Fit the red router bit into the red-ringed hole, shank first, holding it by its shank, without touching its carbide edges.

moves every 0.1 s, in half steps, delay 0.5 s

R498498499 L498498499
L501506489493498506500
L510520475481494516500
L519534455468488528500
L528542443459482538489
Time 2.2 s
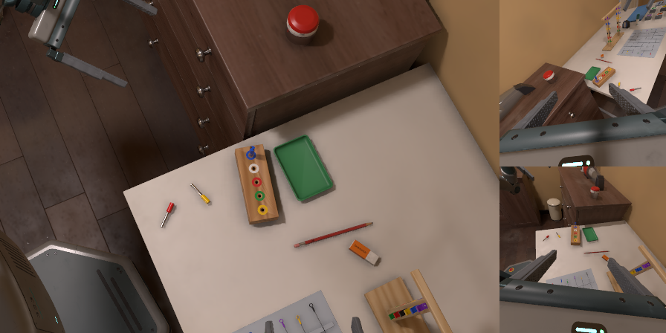C573 R542766267495565576600501506128e523772151 L467763385584551481465524409128e376803418

L535546430454478544500e564454522
L539548423455476548487e571448524
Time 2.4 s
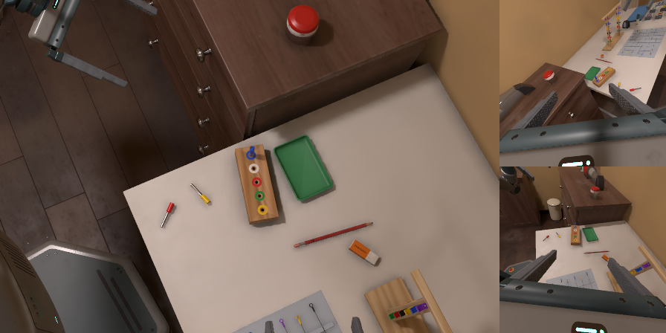C573 R542766267495565576600501506128e523772151 L467763385584551481465524409128e376803418

L539550416456474550500
L536550411458472549488e595456507
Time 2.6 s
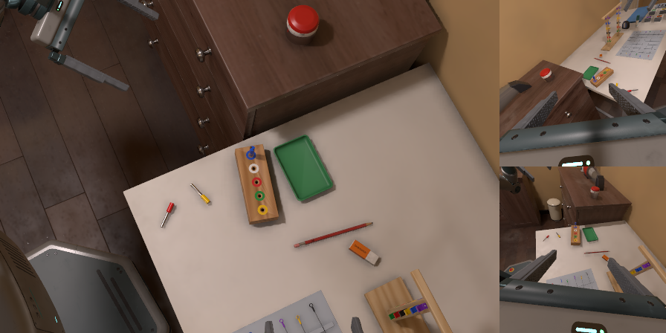C573 R541766267495565576600501506128e523772151 L468764382581554480466517407128e377802419

L531554404460468551500e600464501
L524556398463468552487e602470493
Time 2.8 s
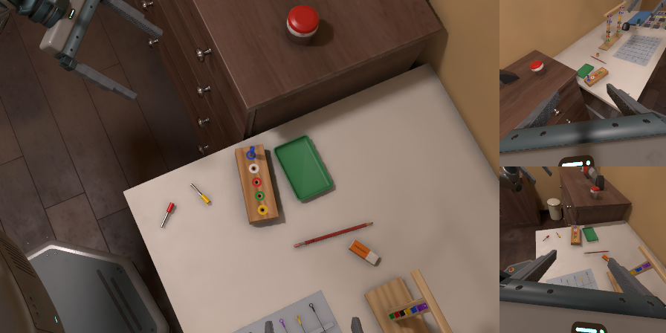C573 R541766267495565576600501506128e523772151 L470768377576561477470501405117e381799420

L514560392465466553500e603482484
L503562391469464552488e595478482
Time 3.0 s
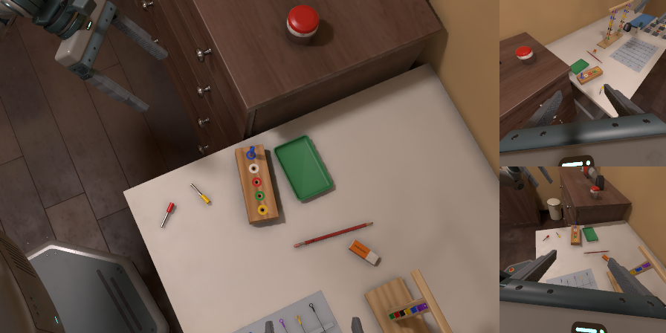C573 R542766267495565576600501506128e523772151 L474773371569568474478485404105e386795422

L492564396471462554500e584482481
L483566403474462555488e578494474
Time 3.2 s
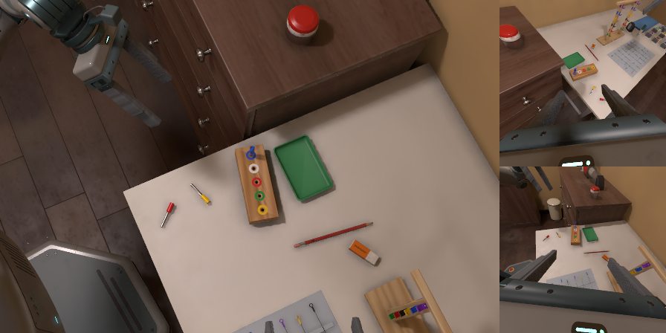C573 R542766267495565576600501506128e523772151 L477777364561574470489470405093e394791423

L480564412476462556500
L478562421481460557487e568518467
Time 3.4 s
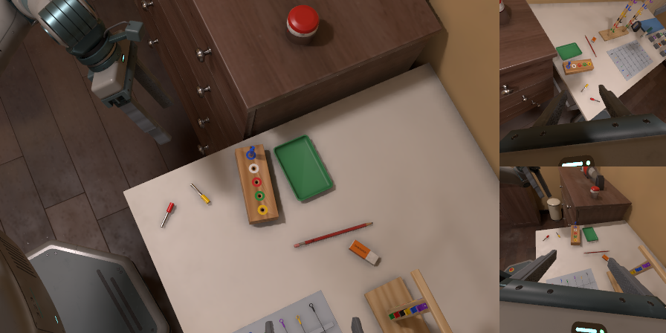C573 R542766267495565576600501506128e523772151 L479782355552579467504460408080e403788423

L482560434483460557500e555512468
L487558446487460558488
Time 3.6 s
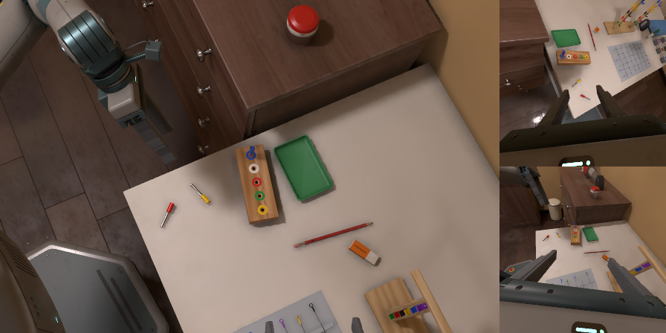C573 R542766267495565576600501506128e523772151 L480787346543583465520454414068e411787421

L493554458491458557500e542502478
L495552468493458558500e535490484
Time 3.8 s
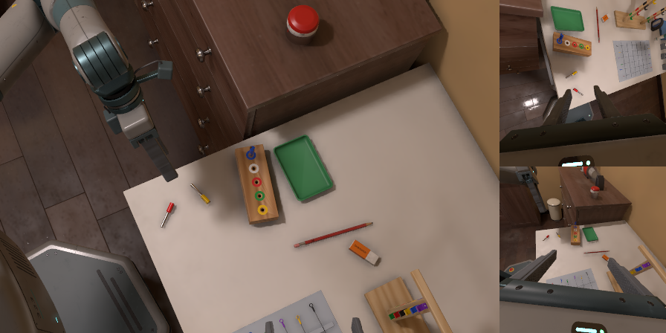C573 R542766267495565576600501506128e523772151 L479793338533587463537452420056e418786420

L498550478497458557500e531492485
L500548484500458558500e530502481
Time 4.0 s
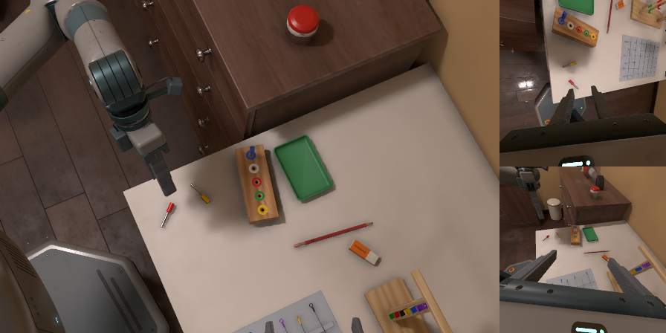C573 R542766267495565576600501506128e523772151 L477798331523589461553455428043e424787417

L499546490501464549500
L498544494503476534500
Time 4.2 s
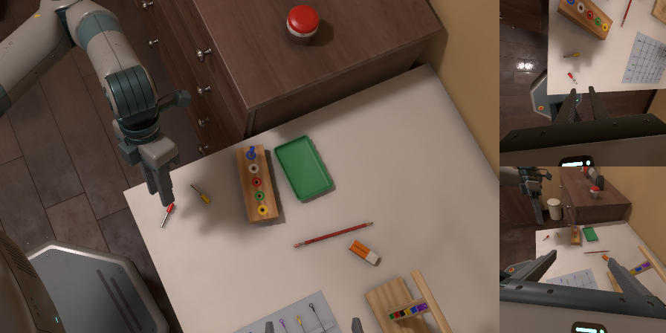C573 R542766267495565576600501506128e523772151 L477803327512591460568463437031e429788414

L497536497503486518500
L498528499
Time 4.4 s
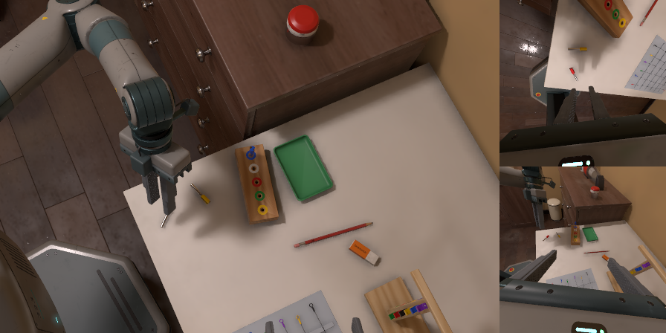C573 R542766267495565576600501506128e523772151 L477808324502591459581474447031e432788413

L498516499
hold
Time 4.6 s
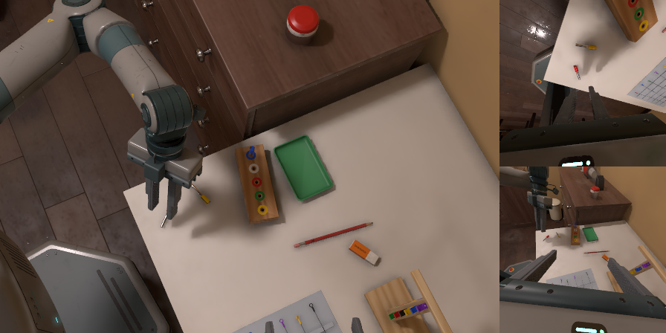C573 R542766267495565576600501506128e523772151 L477812323491591458590489457031e434787411

L498502501500500500500
hold
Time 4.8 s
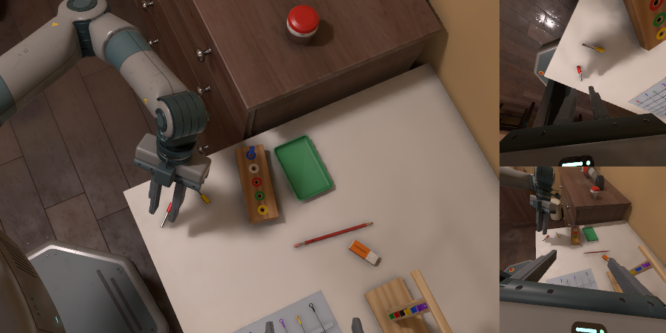C573 R542766267495565576600501506128e523772151 L477816322485590458593498463031e436789410

hold
hold
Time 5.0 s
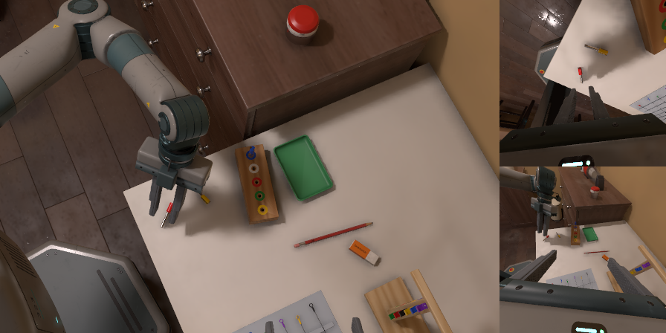C573 R542766267495565576600501506128e523772151 L477818322484590459594500465031e436790409

hold
hold
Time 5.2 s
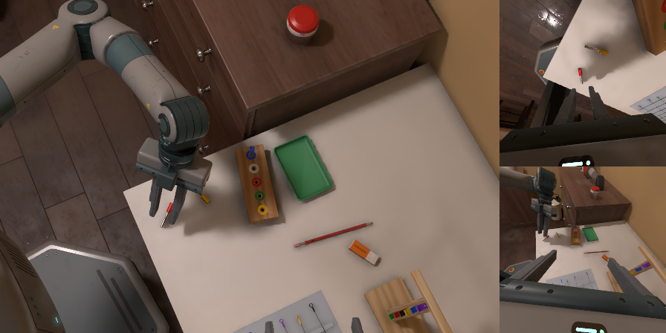C573 R542766267495565576600501506128e523772151 L477819322484590459594500465031e436791409

L496498501
hold
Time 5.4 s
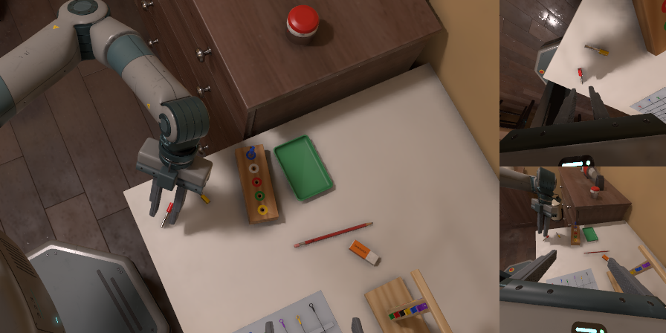C573 R542766267495565576600501506128e523772151 L477819322484590459594500465031e436791409

hold
L496498501
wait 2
L496514501500502500500
L496530499500502500491
L496544499500504500500
L498546501
L498540501
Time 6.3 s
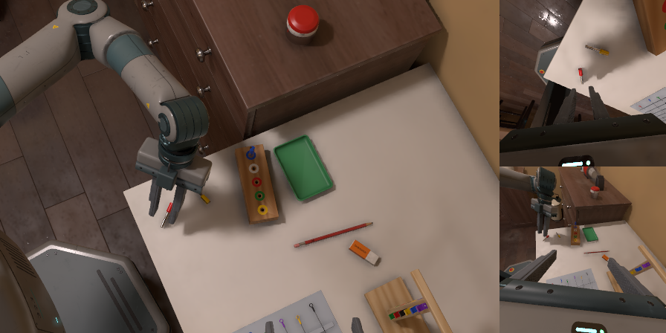C573 R542766267495565576600501506128e523772151 L477819322484590459594500465031e435791409

L498532501
L498522501
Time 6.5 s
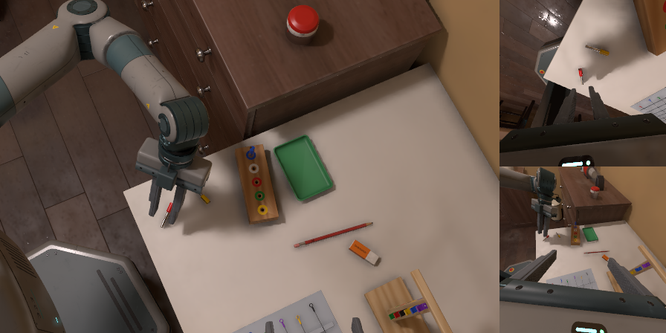C573 R542766267495565576600501506128e523772151 L476820322484590459593500464028e435791409

L498514501
hold
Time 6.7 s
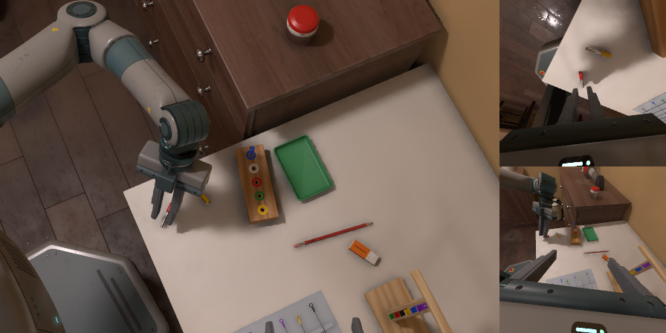C573 R542766267495565576600501506128e523772151 L476824322483590459593501463022e434793409

hold
L496502501500500500496
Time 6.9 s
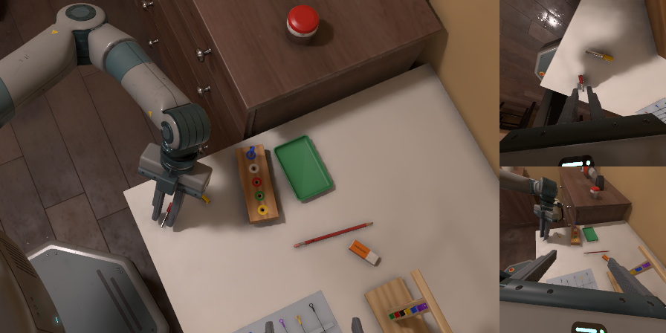C573 R542766267495565576600501506128e523772151 L476827322483590459593501463022e433795408

hold
L496502501
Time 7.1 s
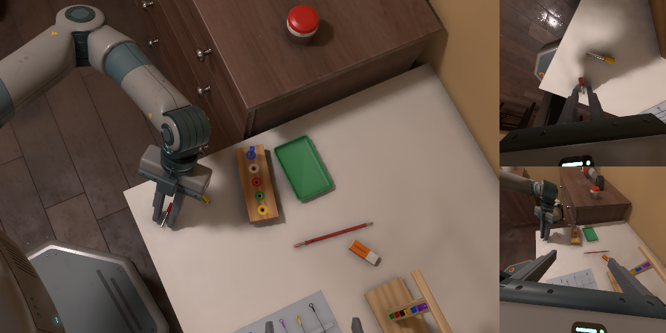C573 R542766267495565576600501506128e523772151 L476829322483590459593500463022e433796408

hold
L496502501500500500496
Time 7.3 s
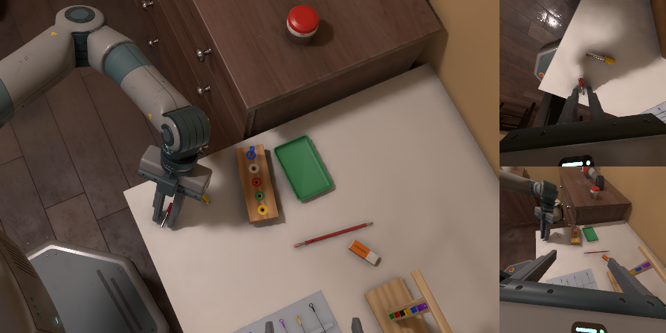C573 R542766267495565576600501506128e523772151 L476830322483590459593500463022e432797408

hold
hold
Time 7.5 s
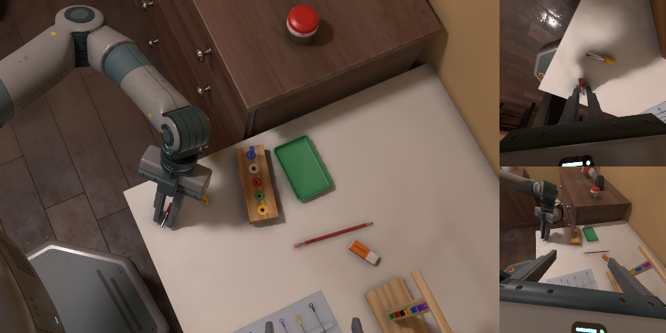C573 R542766267495565576600501506128e523772151 L477830322483590459593500463018e432797408

hold
L496502501500500500486
hold
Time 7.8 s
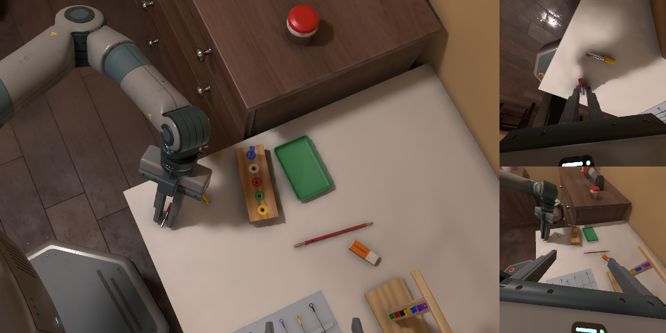C573 R542766267495565576600501506128e523772151 L477830322484590459593500463018e432797408

hold
hold
hold
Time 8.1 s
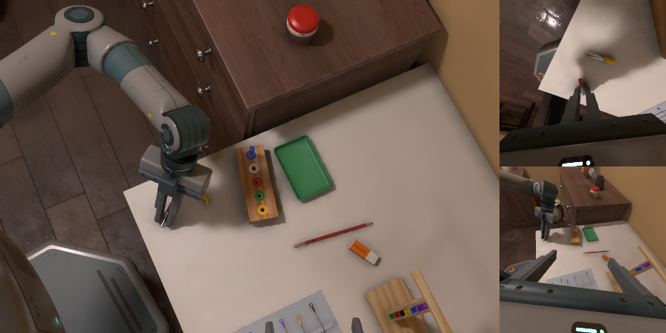C573 R542766267495565576600501506128e523772151 L477830322484590459593500463014e432797408

hold
L498484501502502499500
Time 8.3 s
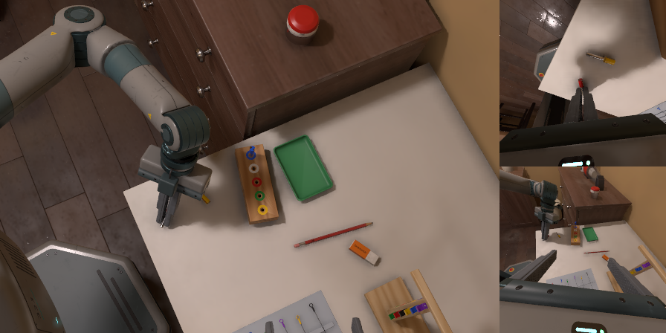C573 R542766267495565576600501506128e523772151 L477830322484590459593500463005e432797408

L503466503506504498500
L514444504517510493500e553442498
L523434508529518486500e578396497
L535430513538522481500e589358498
L543434519540524479500e582340496
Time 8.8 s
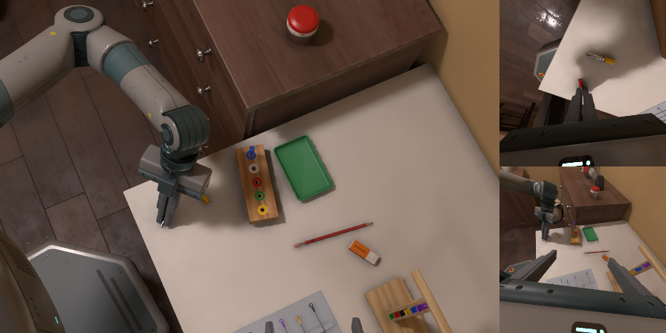C573 R542766267495565576600501506128e523772151 L476830322484590459593500463005e432797408

L543446521534520482500e564354493
L536460519527516484500e543396490
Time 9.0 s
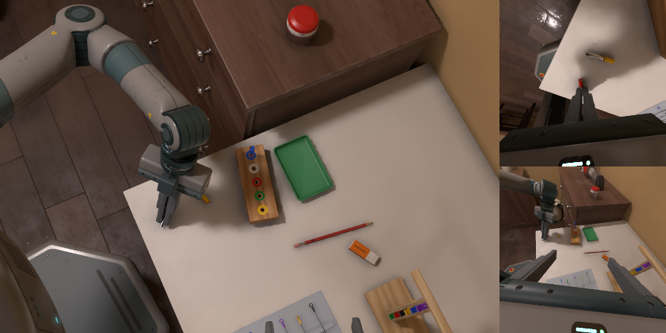C573 R542766267495565576600501506128e523772151 L477828322484590460593500462005e433795408

L522476513e526442489
Le511474495
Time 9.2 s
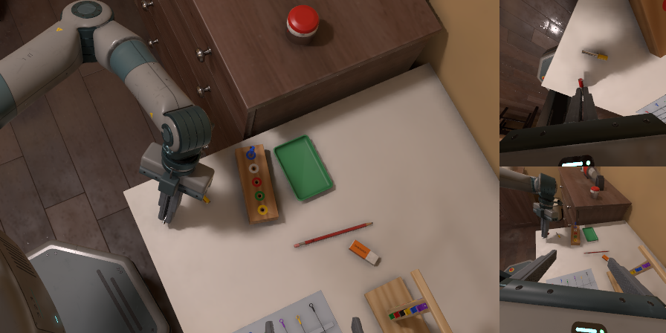C573 R542766267495565576600501506128e523772151 L478823323485593466591500458005e439789408

hold
hold
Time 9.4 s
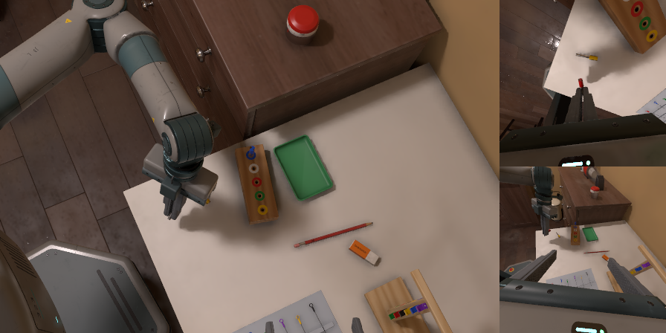C573 R542766267495565576600501506128e523772151 L482817324489597479588500452005e446775408

hold
L508492506507504494500
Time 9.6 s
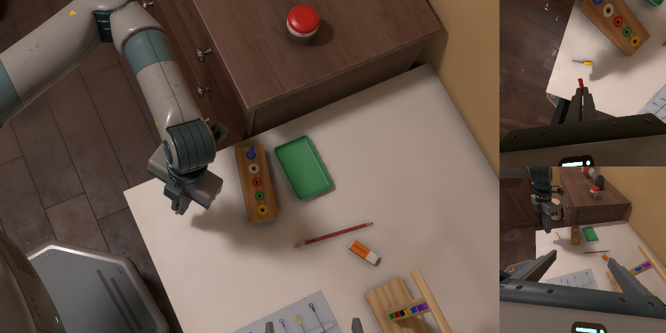C573 R542766267495565576600501506128e523772151 L486814326492599488585500448005e451765407

L522482511514508490500e518454489
L540472518524514483500e531422477
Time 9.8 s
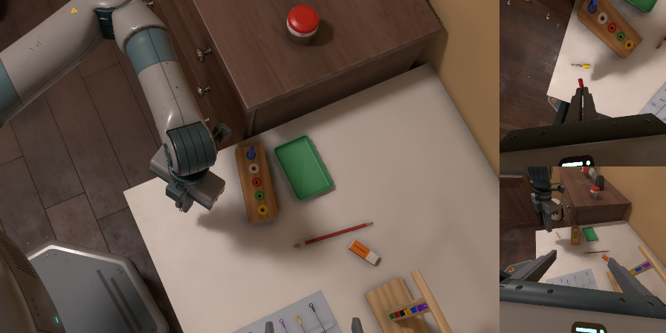C573 R542766267495565576600501506128e523772151 L487812326494599491584500446005e452762406

L556466524533518476500e536412471
L566468529536520471500e534414466
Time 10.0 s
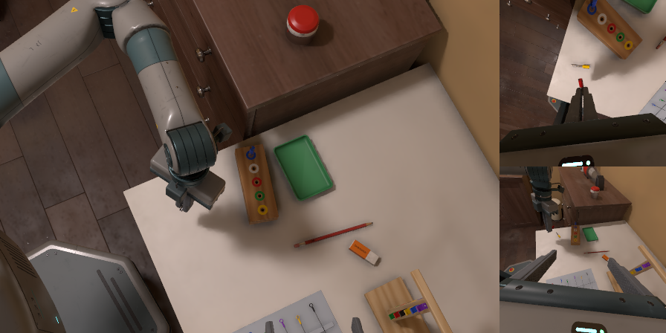C573 R542766267495565576600501506128e523772151 L487812327494599491584500446005e452761406

L571470532537520469500e527410470
L572476534537518467500e523426471
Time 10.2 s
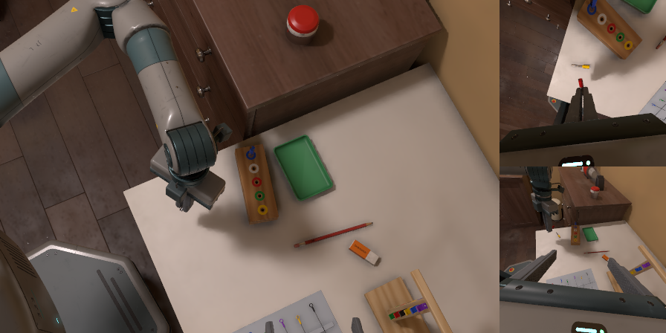C573 R542766267495565576600501506128e523772151 L487812327495600492584500446005e452761406

L569480533537518467500e521440471
L564488530534518466500e520466474
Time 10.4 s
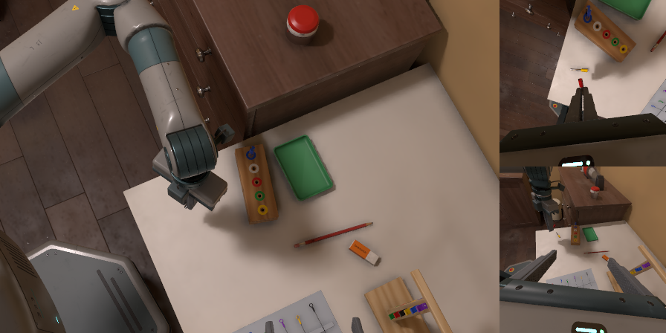C573 R542766267495565576600501506128e523772151 L490810328498600498582500443005e454755405

L560492529534518466500
L555498526534516464500
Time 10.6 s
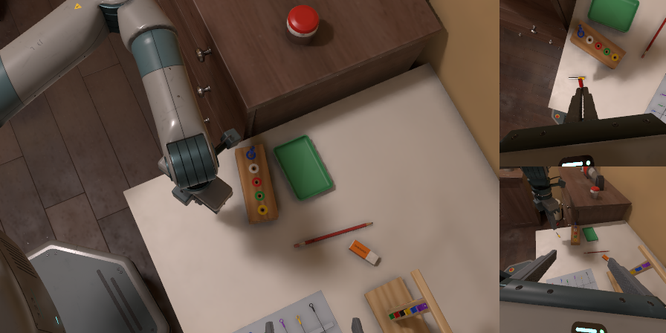C573 R542766267495565576600501506128e523772151 L496808330506600508579500438005e458748402

L548506524534514464500
L543512519533512462500e525498470
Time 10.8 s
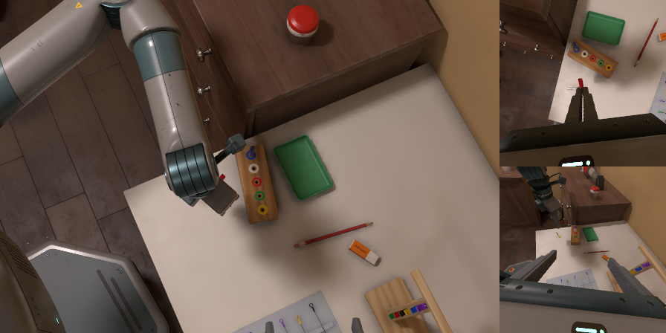C573 R542766267495565576600501506128e523772151 L502806333515597518575500434005e460741399

L535516515531512462500e527482463
L528520513531510460500e534478451
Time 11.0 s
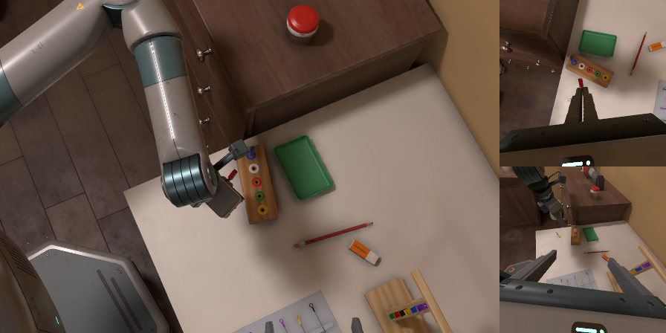C573 R542766267495565576600501506128e523772151 L508805336525593527572500430005e461737397

L522524511529508463500e540478441
L517532508528506465500e544502440
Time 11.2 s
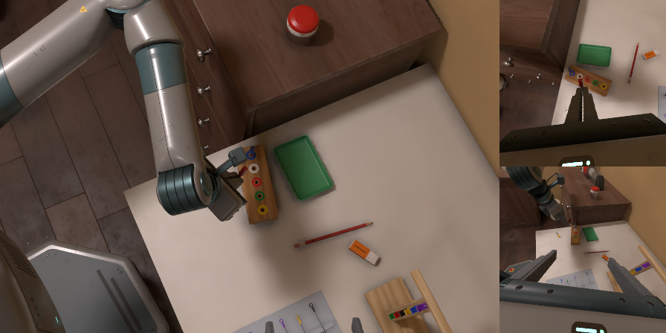C573 R542766267495565576600501506128e523772151 L513804338536587534568500427005e463736395

L512536507523504471500e539526448
L507540502515504479500e530538465
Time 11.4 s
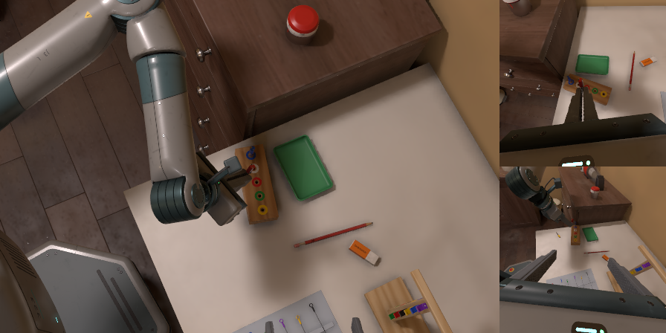C573 R542766267495565576600501506128e523772151 L517805340546579540565500424005e465736393

L501536502507502490500e517536481
L498528501e509528489
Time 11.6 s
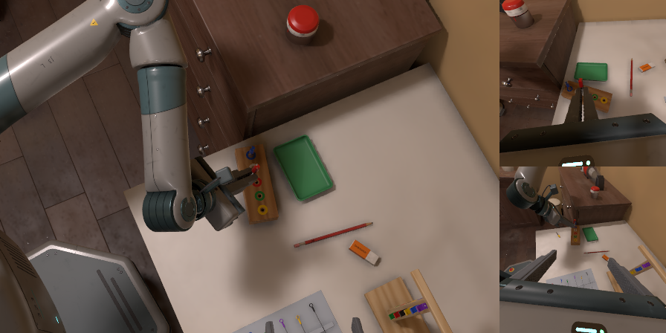C573 R542766267495565576600501506128e523772151 L520807341556569545563500422005e467734389

L498520501e505520495
Le502508499
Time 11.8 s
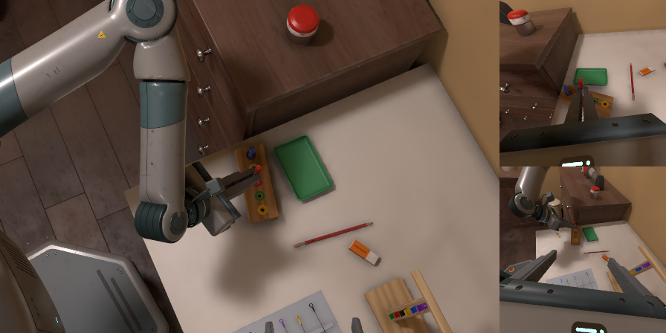C573 R542766267495565576600501506128e523772151 L522810342564559550562500421005e471733384

hold
hold
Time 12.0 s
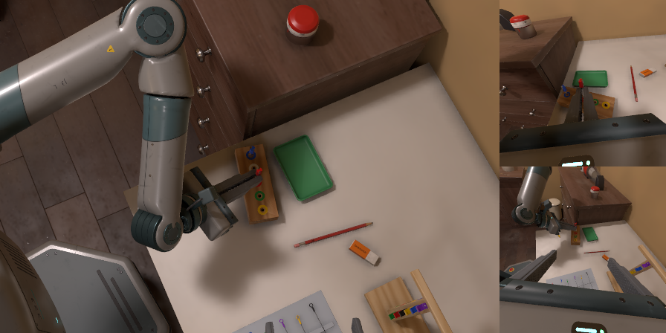C573 R542766267495565576600501506128e523772151 L523813342568552552561500420005e474736381

hold
hold
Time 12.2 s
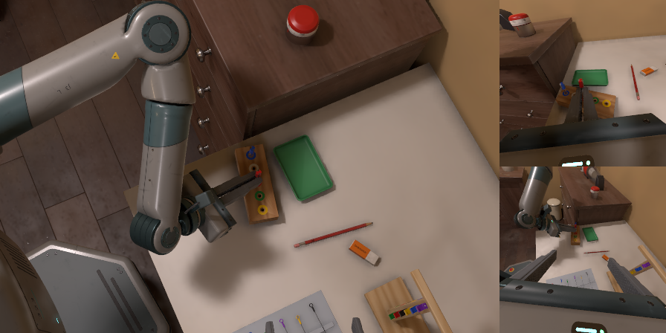C573 R542766267495565576600501506128e523772151 L523816342569550552560500420005e475739380

L498502501
L498506501
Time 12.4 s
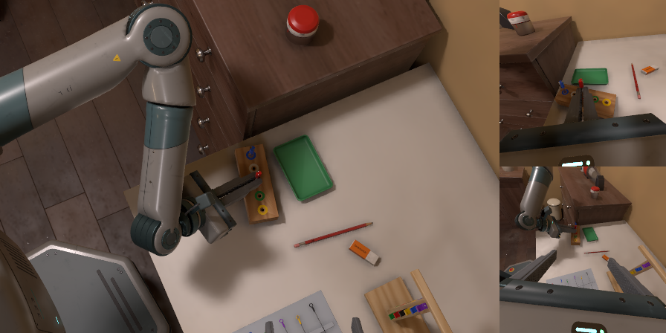C573 R542766267495565576600501506128e523772151 L523817342569550552560500420005e475740379

L498510501
L498510501
L498508501
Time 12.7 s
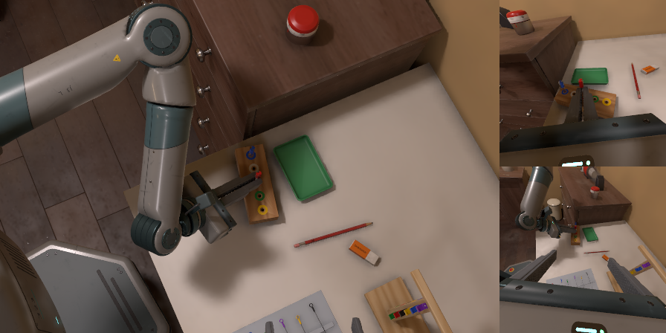C573 R542766267495565576600501506128e523772151 L523818342569550552560500420005e475740379

L498506501
hold
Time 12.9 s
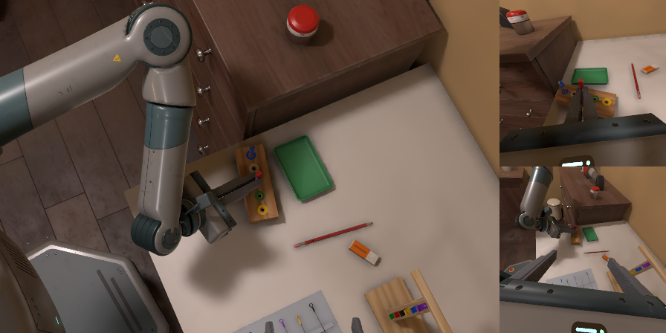C573 R542766267495565576600501506128e523772151 L523818342569550552560500420005e475740379

L498506501
hold
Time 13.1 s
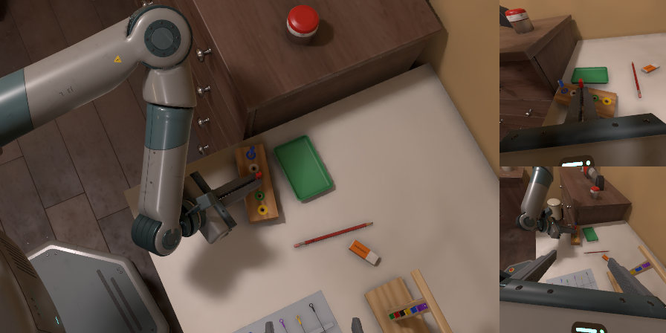C573 R542766267495565576600501506128e523772151 L523819342569550552560500420005e475741379

L498508501
hold
